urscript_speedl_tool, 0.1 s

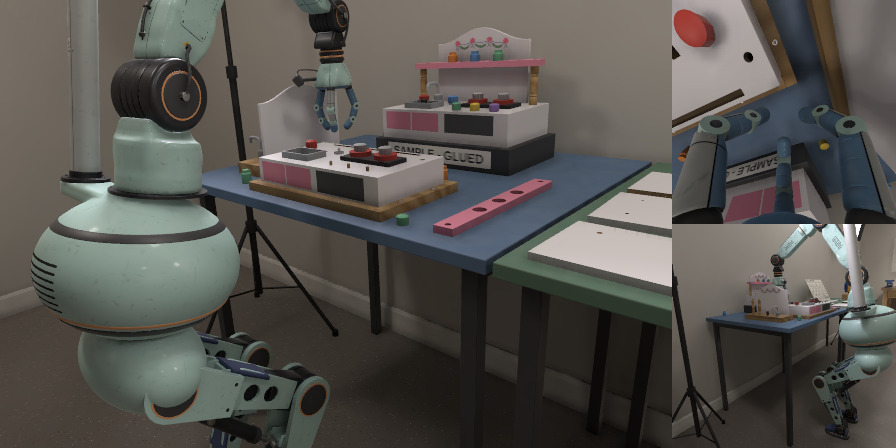R -12 186 1308, 0 100 0, 17 0 99, 39, tips 0 -27 146, 24 14 146, -24 14 147. Base. Camera 1060, -2 32 95, 100 7 0

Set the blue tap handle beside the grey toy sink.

speedl(in_tool([-0.063, 0.147, 0.114, -0.01, -0.01, -1.84]), a=5)
rq_move(185)
set_thumb([0.000, 0.000, 0.000])
set_index([0.000, 0.000, 0.000])
set_middle([0.000, 0.000, 0.000])
set_base([0.000, 0.000, 0.00])
